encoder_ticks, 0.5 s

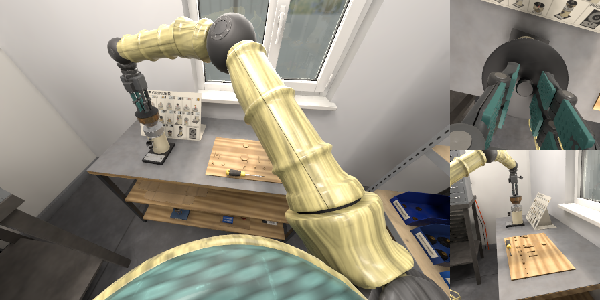R joints 119 -5 54 55 -44 -79 72, 881 186 301, 1 0 -100, -43 -90 -1, 26. Torso joints 614. Camera 130 -21 666, 69 -18 -70, -26 -97 0
3403,1988,2662,2679,1545,1150,2868,26,614

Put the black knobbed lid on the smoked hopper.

3481,2055,2677,2802,1554,1152,2901,69,614
